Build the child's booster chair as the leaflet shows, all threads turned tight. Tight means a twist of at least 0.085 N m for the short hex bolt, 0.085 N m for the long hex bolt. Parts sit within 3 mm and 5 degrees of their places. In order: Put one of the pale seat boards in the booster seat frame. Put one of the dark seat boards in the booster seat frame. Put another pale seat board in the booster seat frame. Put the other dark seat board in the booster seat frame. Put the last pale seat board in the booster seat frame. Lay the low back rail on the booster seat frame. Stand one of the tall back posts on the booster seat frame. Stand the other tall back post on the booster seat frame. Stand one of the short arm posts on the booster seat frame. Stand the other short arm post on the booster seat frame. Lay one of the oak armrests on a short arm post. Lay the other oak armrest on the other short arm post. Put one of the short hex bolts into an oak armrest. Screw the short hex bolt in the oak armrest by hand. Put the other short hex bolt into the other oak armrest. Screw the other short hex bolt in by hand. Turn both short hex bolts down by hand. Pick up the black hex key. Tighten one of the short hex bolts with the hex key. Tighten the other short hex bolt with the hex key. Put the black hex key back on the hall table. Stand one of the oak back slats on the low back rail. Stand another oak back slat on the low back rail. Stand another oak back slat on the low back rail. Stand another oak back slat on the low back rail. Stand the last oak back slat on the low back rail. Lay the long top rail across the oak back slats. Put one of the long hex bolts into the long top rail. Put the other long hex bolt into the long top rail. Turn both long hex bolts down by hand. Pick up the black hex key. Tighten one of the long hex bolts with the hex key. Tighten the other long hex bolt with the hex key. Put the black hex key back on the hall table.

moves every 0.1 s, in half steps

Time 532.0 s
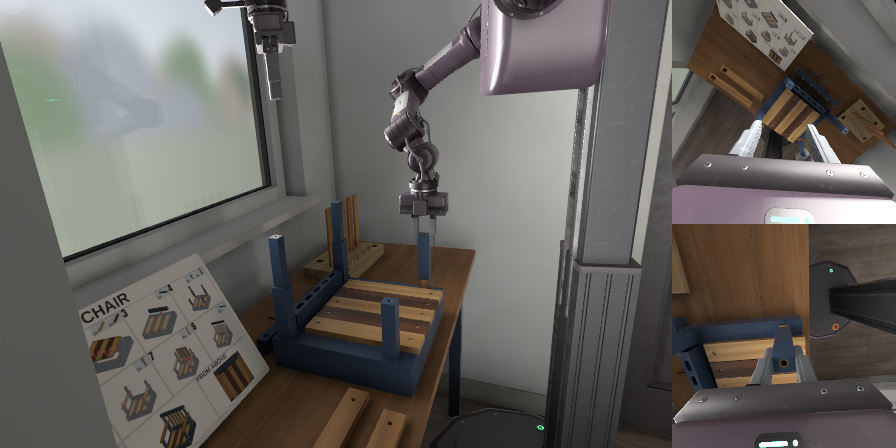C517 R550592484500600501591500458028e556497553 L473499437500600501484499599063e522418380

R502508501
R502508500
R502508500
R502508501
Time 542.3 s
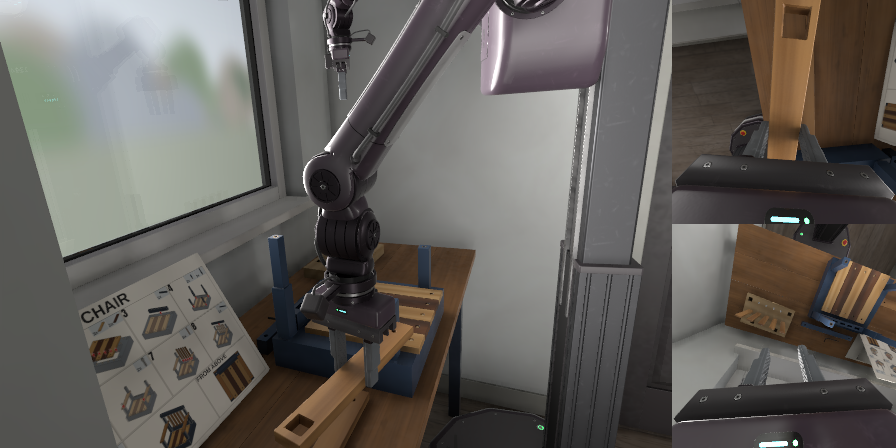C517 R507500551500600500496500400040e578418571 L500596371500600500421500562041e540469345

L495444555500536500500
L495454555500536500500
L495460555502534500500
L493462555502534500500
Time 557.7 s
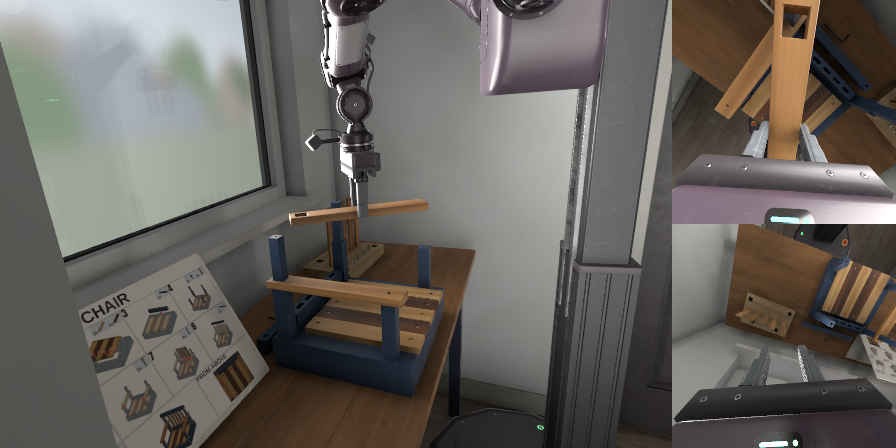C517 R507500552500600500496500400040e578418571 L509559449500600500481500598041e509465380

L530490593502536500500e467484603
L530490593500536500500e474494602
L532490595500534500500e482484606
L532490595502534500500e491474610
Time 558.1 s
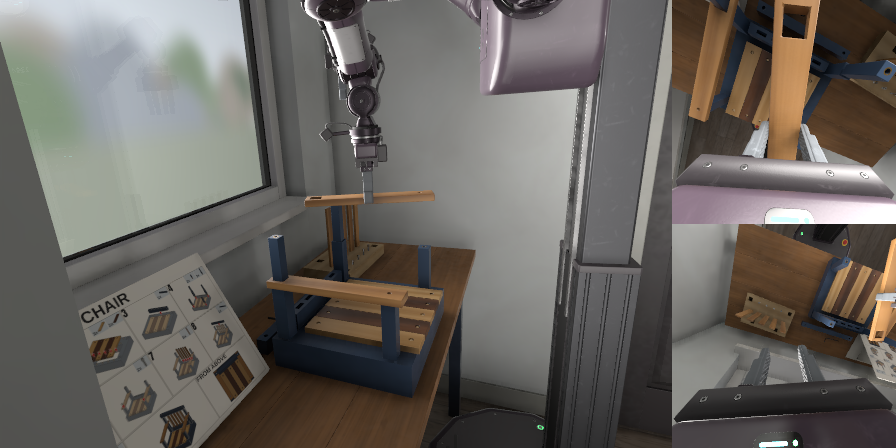C517 R507500552500600500496500400040e578418571 L516557472500600500512500599041e503461403

L531490595502536500500e500480603
L531492591500536500500
L529502583500532502500
L524516568502526501500
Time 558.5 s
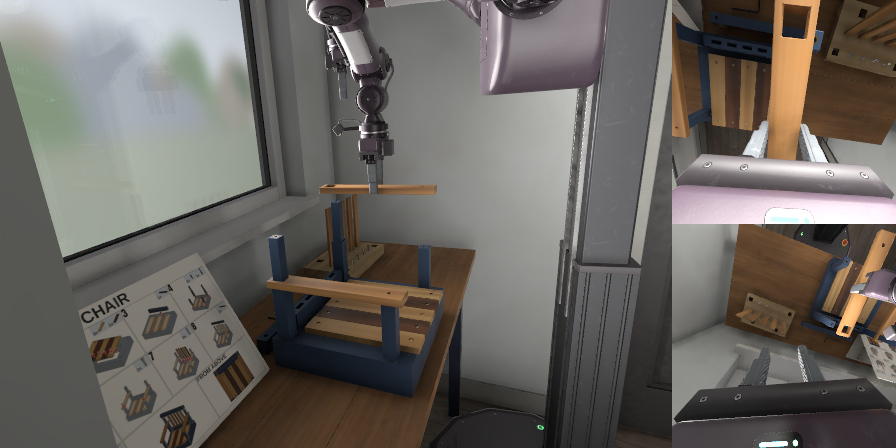C517 R507500552500600500496500400040e578418571 L523557493500600500537500593041e504459425

L514530538502516500500
L504534509
L501522496
hold
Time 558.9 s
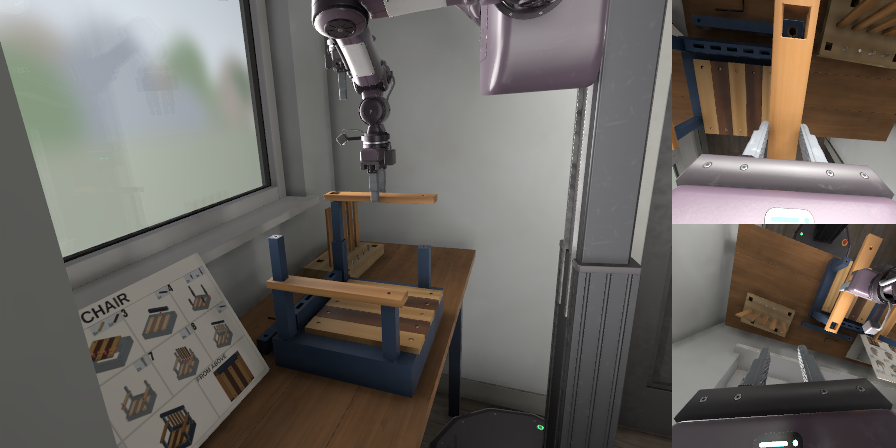C517 R507500552500600500496500400040e578418571 L523563496500600501542499591041e506463431

hold
hold
hold
hold
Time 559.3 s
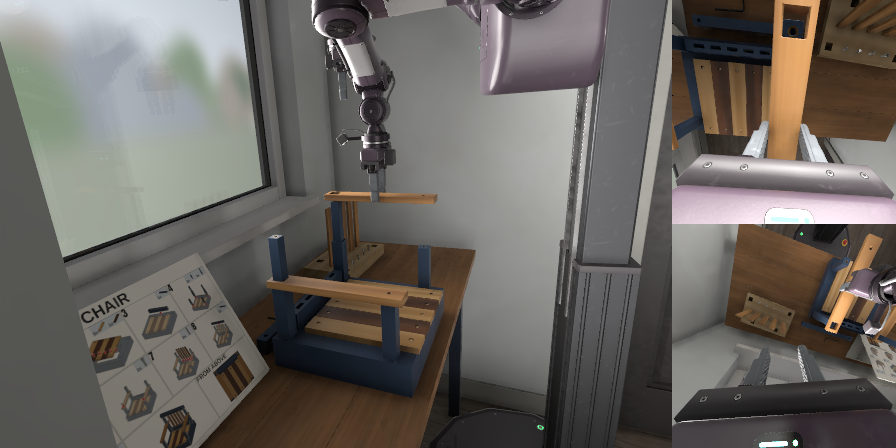C517 R507500552500600500496500400040e578418571 L523563496500600501541499591041e506463431

hold
L500500494
hold
hold
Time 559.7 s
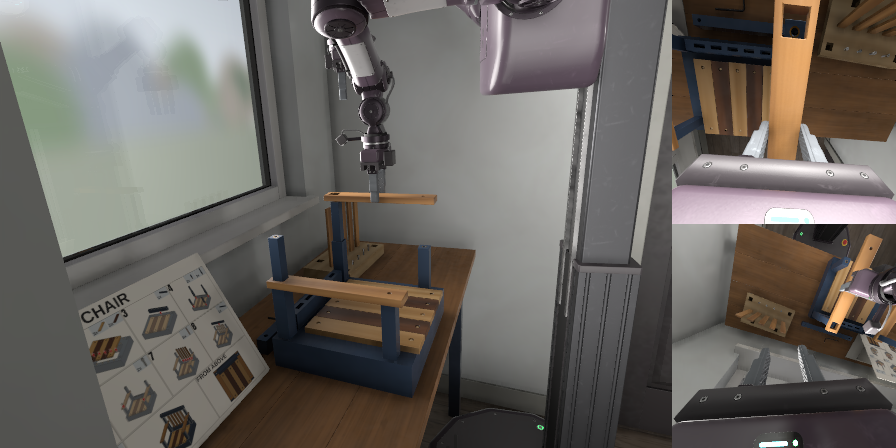C517 R507500552500600500496500400040e578418571 L523564496500600501541499591041e506463431

hold
hold
hold
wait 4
L503500497
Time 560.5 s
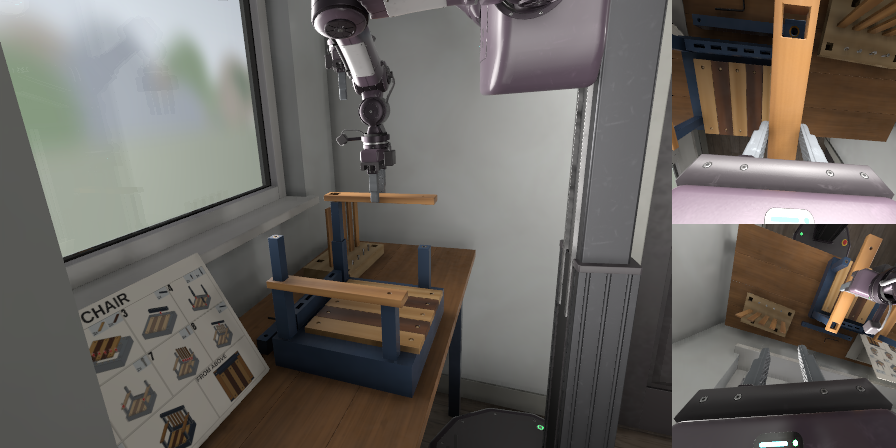C517 R507500552500600500496500400040e578418571 L523564496500600501541499591041e506463431

L505502497
L505506497500502498500
L503508497
L501508498
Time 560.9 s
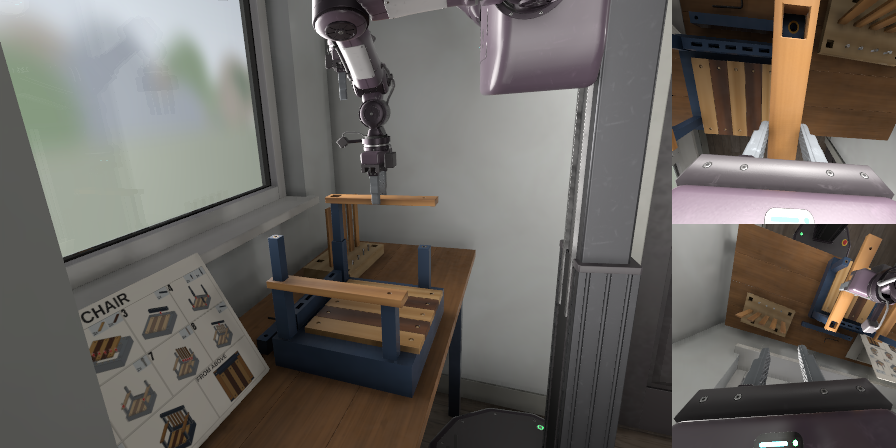C517 R507500552500600500496500400040e578418571 L524565495501600500542499591041e506464431

L501508498
L501506498
hold
hold
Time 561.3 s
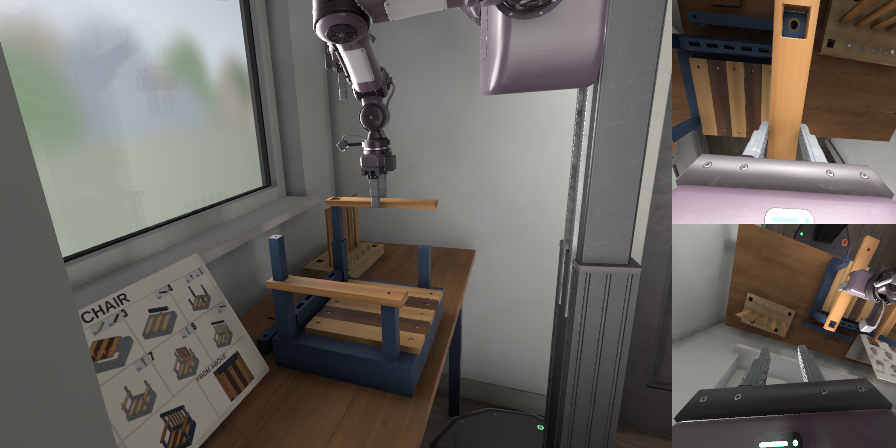C517 R507500552500600500496500400040e578418571 L524567496501600500542499591041e506465431

hold
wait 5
L501518498
L501538498
L501550498502500501500
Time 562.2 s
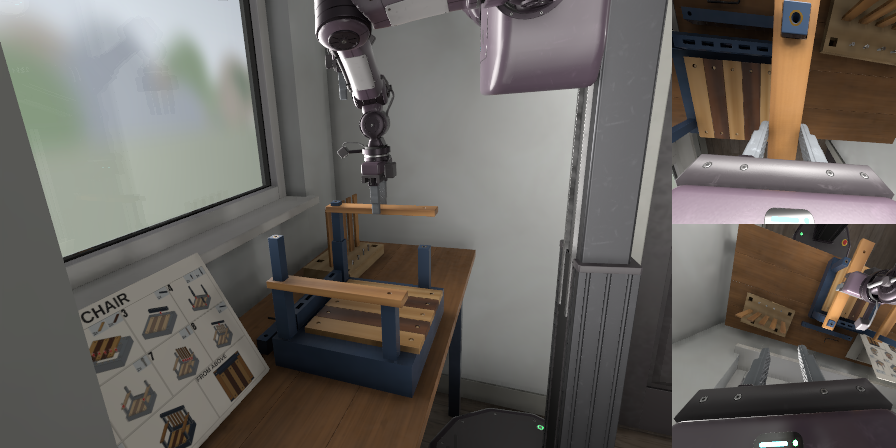C517 R507500552500600500496500400040e578418571 L524573496501600500542499591041e507467432

L501554498
L501556498
L501554498
L501552496
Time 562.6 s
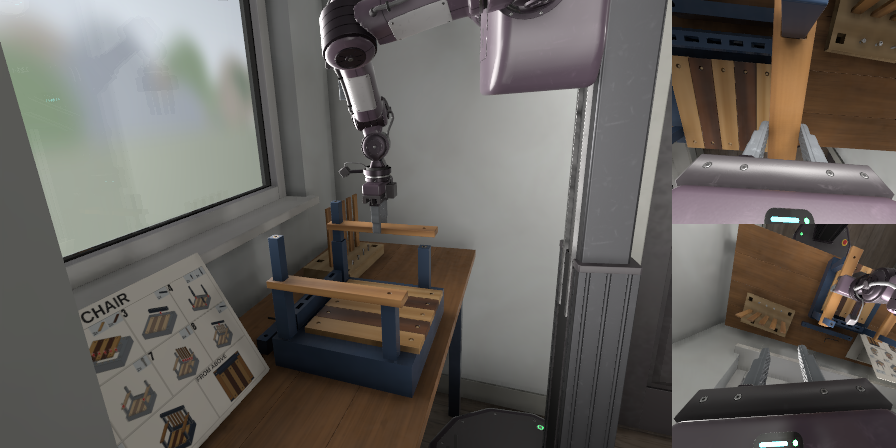C517 R507500552500600500496500400040e578418571 L524585496501600501542499591041e509475434

L501546498
L501534498
L501520498
hold
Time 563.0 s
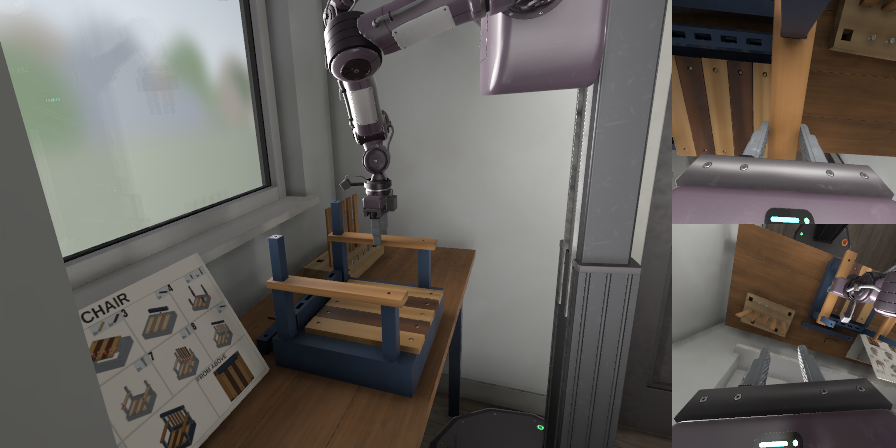C517 R507500552500600500496500400040e578418571 L524592496501600501542499591041e510480435

L501500498500498500500
hold
hold
L501498498500500502512
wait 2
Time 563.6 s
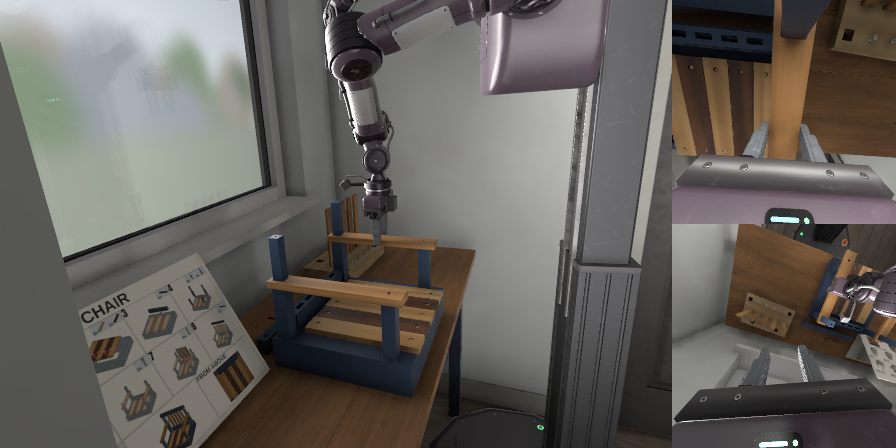C517 R507500552500600500496500400040e578418571 L524592496501600501542499591041e511480436

L501498498502500500500
hold
hold
L501496498
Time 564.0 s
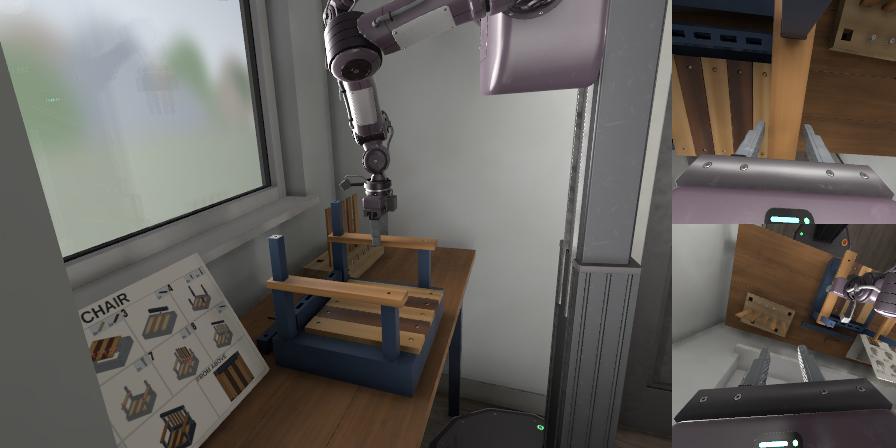C517 R507500552500600500496500400040e578418571 L524592496501600501542498591053e510480435

L501480498
L501460496e491472498
L498440492500498500500
L492426485
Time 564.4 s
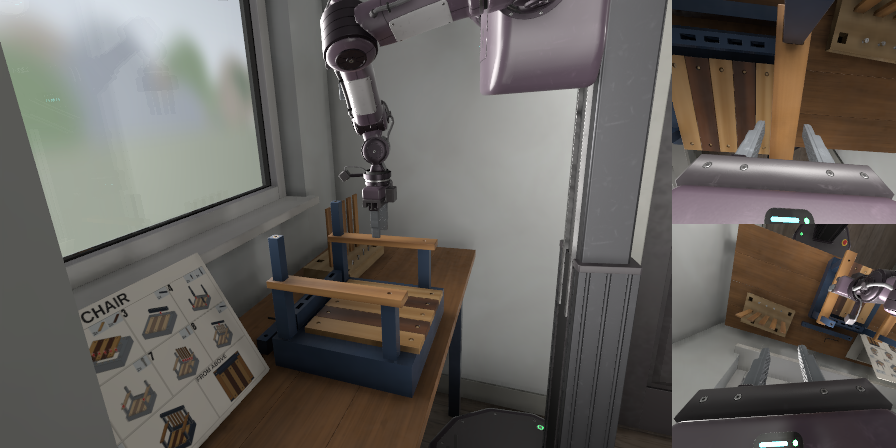C517 R507500552500600500496500400040e578418571 L523584495501600501541498591053e508475433

L480418472500494500500
L469416458500488500500
L460420448500486500500
L454424442498486500500
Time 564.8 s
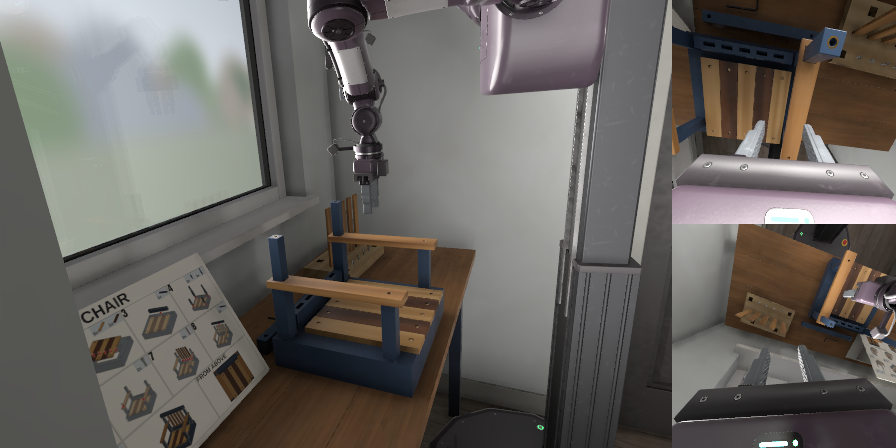C517 R507500552500600500496500400040e578418571 L517566487500600502534498594053e504464421

L452424440498484500500
L454424442500484500500
L454426442500484500500e504446433
L454426442498486499500e509432448
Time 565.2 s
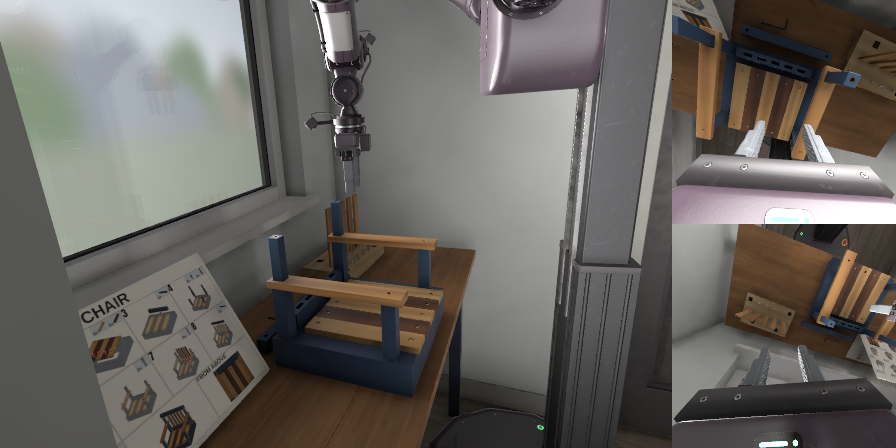C517 R507500552500600500496500400040e578418571 L507552476500600502524498597053e503452405

L454426442498486499500e515432447
L455426443500484500500e521436451
L454426442500484500500e523448453
L454424442498484500500e524456455
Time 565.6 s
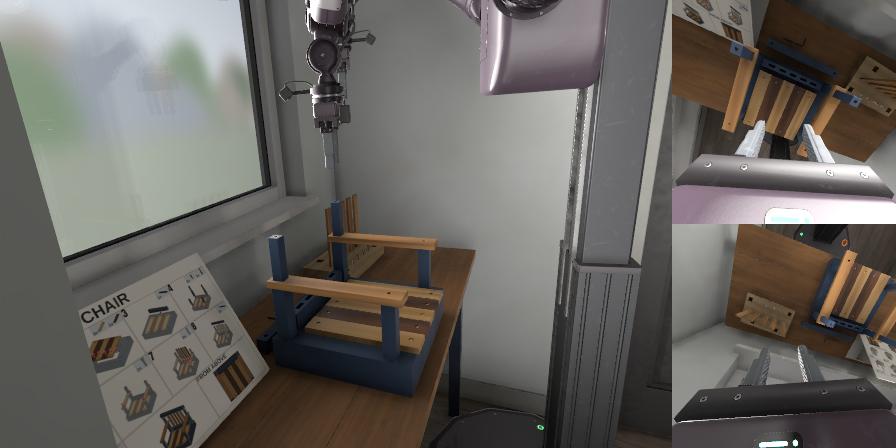C517 R507500552500600500496500400040e578418571 L495533462500600501511499599053e507438393

L454426442498484500500e528450464
L452426442500486500500e531450467
L453424444500486500500e532450473
L455424443498484500500e530458480
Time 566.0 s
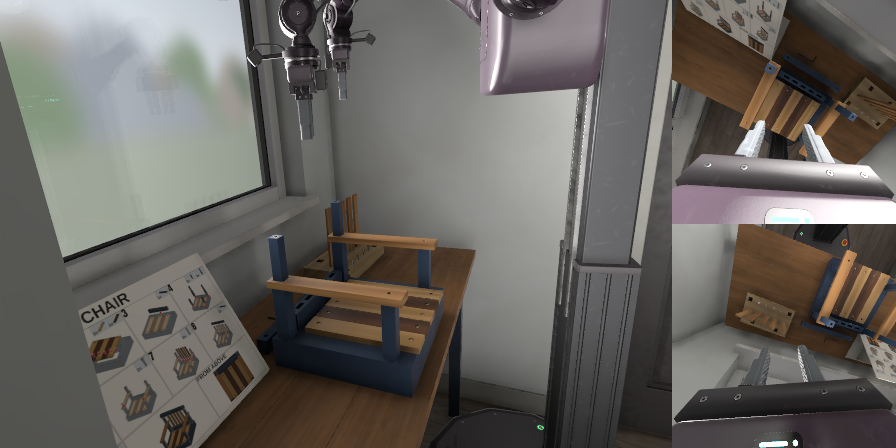C517 R507500552500600500496500400040e578418571 L484516450500600501499499600053e515427384

L457426443498484500500e528460489
L459434446498486500500e526460497
L467446459500490500500e517472502
L479464472500494500500
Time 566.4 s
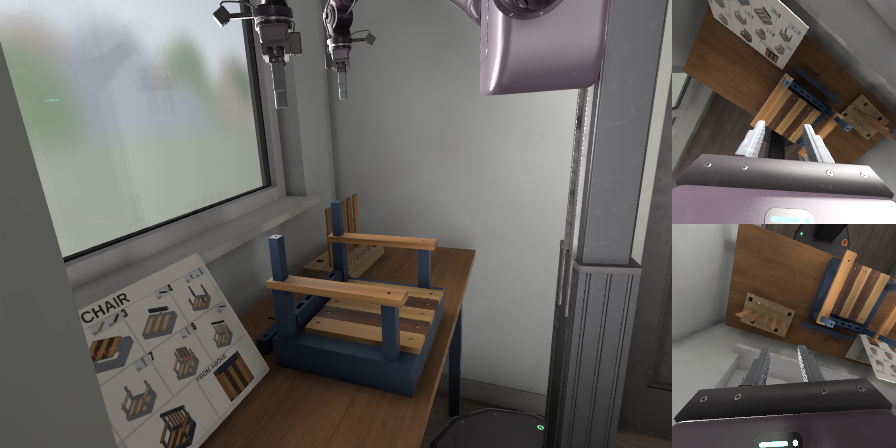C517 R507500552500600500496500400040e578418571 L475503439500600501489499599053e521419380

L490482486498496500500
hold
hold
hold
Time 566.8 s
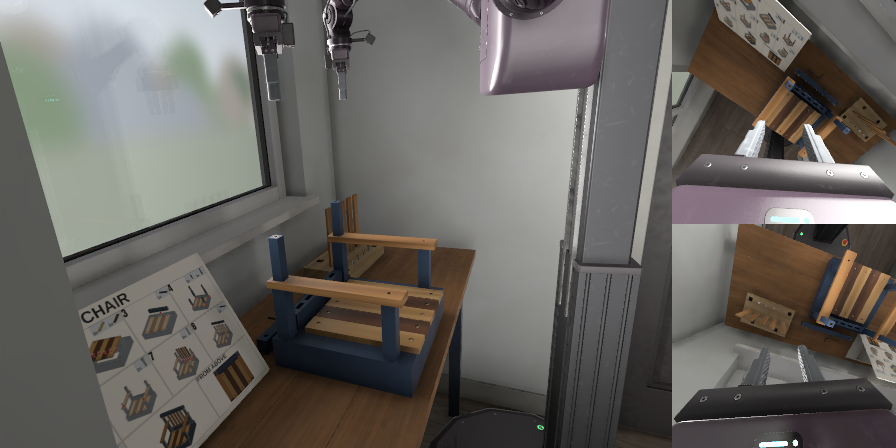C517 R507500552500600500496500400040e578418571 L472500437500600500487500599053e521419381

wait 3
L504500499
hold
hold
L504498499
hold
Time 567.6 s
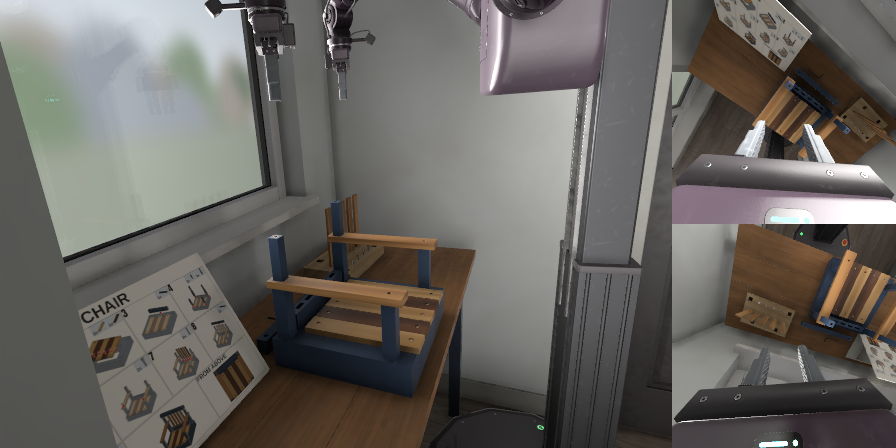C517 R507500552500600500496500400040e578418571 L473500437500600500487500599053e521419380

B499500504
B497501514
B495503529
B493504544
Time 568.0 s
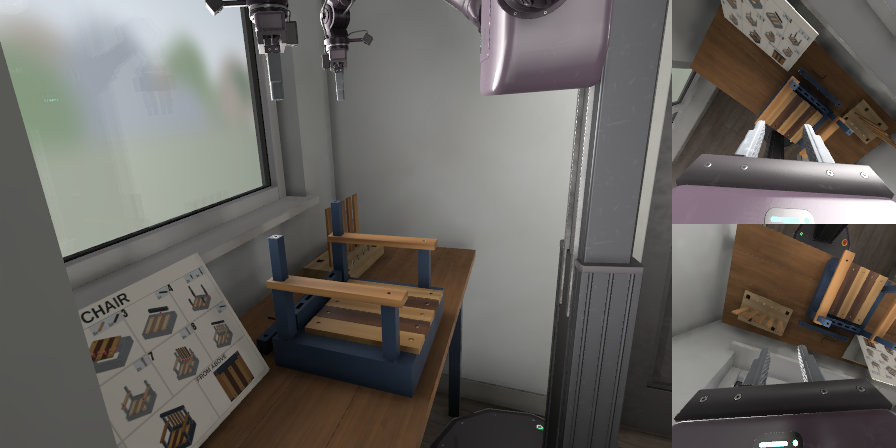C517 R505501549500600500499500400040e574418569 L474500433500600500484500599053e526419376

B490504555
B488505563
B488506568
B488506569
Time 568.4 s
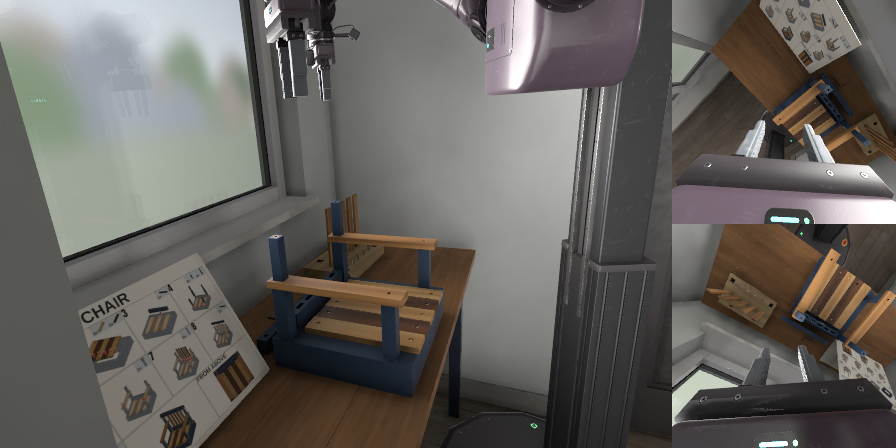C517 R493500521500600500519500402040e559418556 L487500401500600500464500593053e547419358

B488505567
B489504560
B490504551
B493503539
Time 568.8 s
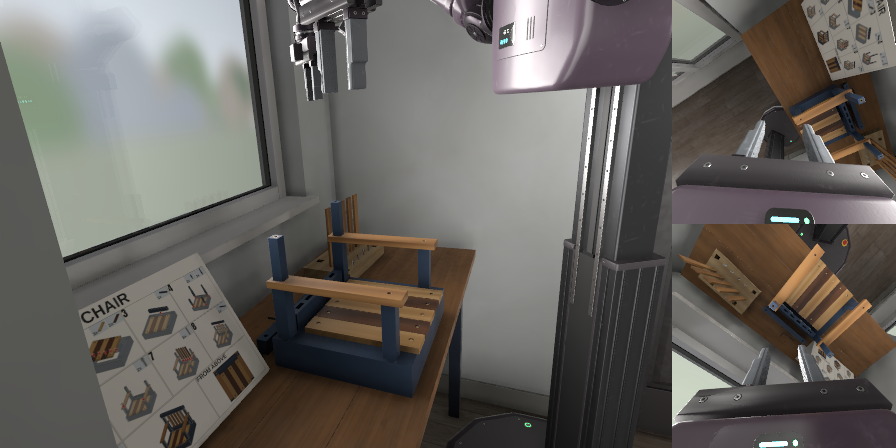C517 R488500494500600500537500407040e545418541 L504500376500600500448500585053e571419344

B496502525
B498501510
hold
hold
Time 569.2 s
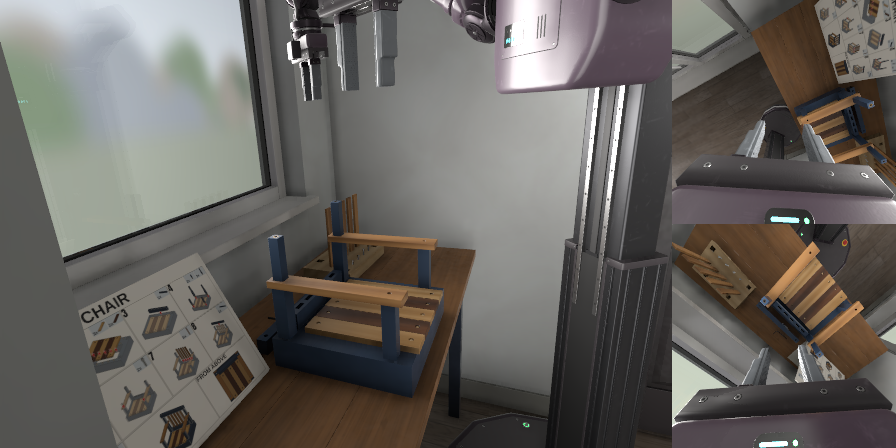C517 R487500488500600500542500409040e542418537 L509500370500600500444500583053e577419342

hold
hold
hold
hold
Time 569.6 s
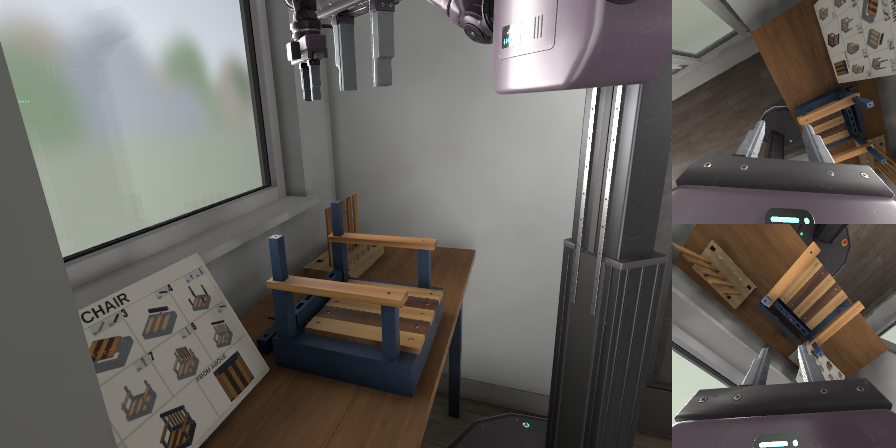C517 R487500488500600500541500409040e542418538 L508500371500600500444500583053e577419342

hold
hold
hold
R508518515500504500484
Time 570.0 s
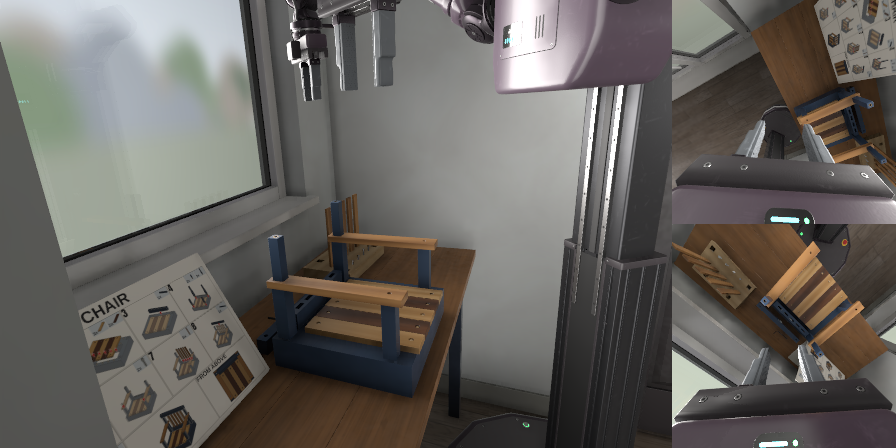C517 R487500488500600500541500409040e542418538 L508500371500600500444500583053e577419342

R515540527500510500500
R522564540500516500500
R525580549500520500500
R526588555498522500500e506542542
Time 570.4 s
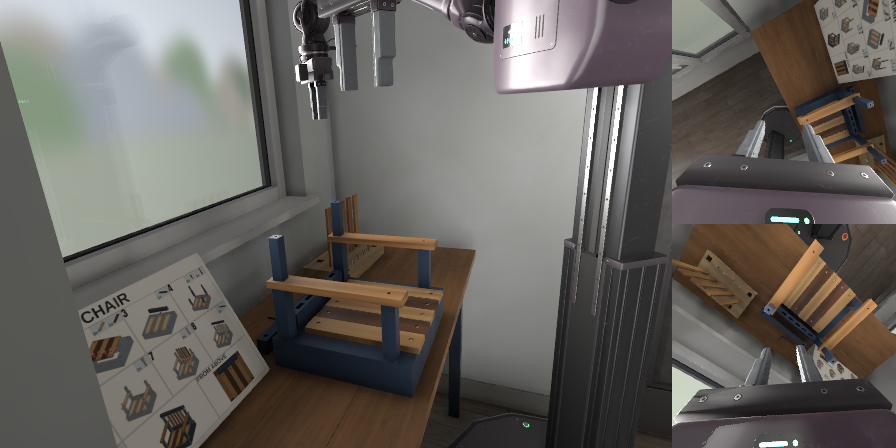C517 R491514496501600500531500405029e543425546 L509500370500600500444500583053e577419342

R526588555498522500500e508544541
R528588553500522502500e507560544
R528590555500522502500e509572545
R526588553500520500500e513572542
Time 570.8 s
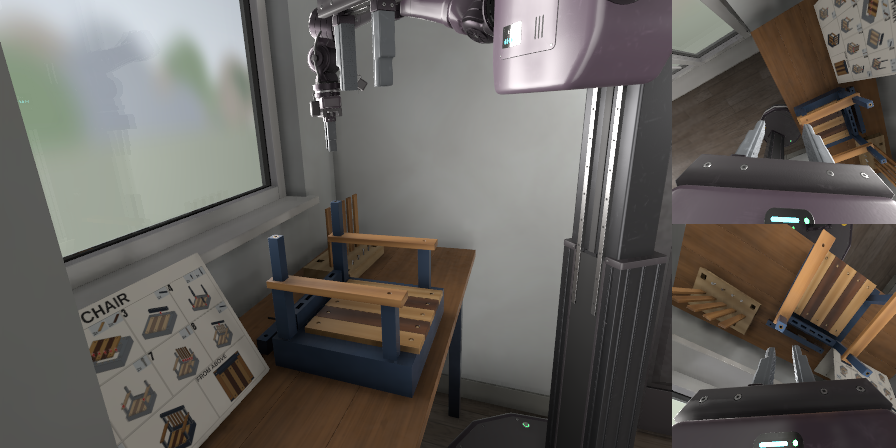C517 R496534508500600500514500401024e546438557 L508500371500600500444500583053e577419342

R526588553500520500500e515572535
R528588553500522500500e521568532
R528588553500522500500e524562529
R526586553500522502500e525556525
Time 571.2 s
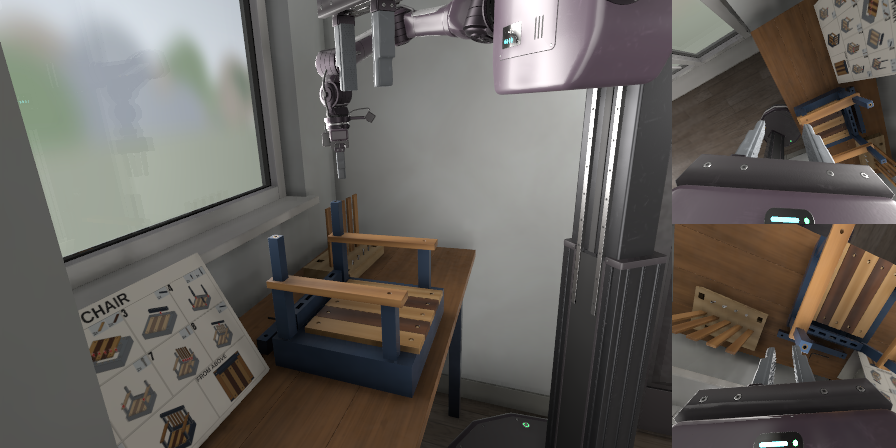C517 R502554520501600500498500400024e552453565 L508500371500600500444500583053e577419342

R526588555500522502500e521546519
R522588554500522500500e517536508
R518586553500522500500e509534504
R514586554500522502500
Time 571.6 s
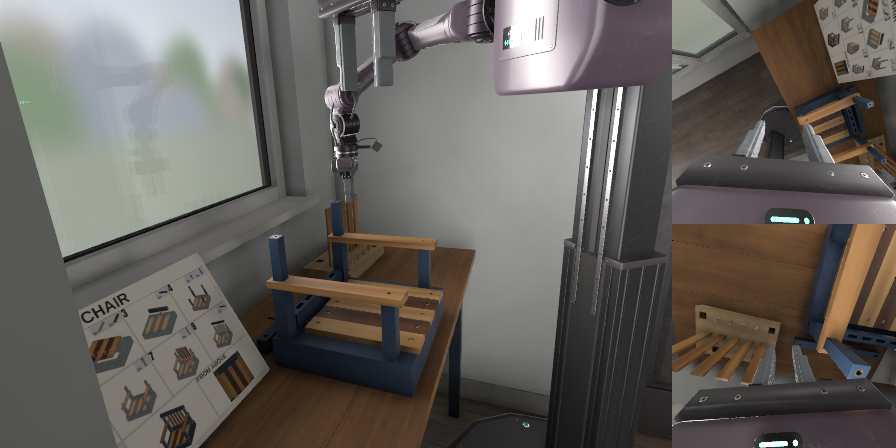C517 R506572531501600500483500401024e556462568 L509500371500600500444500583053e577419342

R510588557500522502500
R507588558500522500500
R500586558500520500500
R496586559500520502500
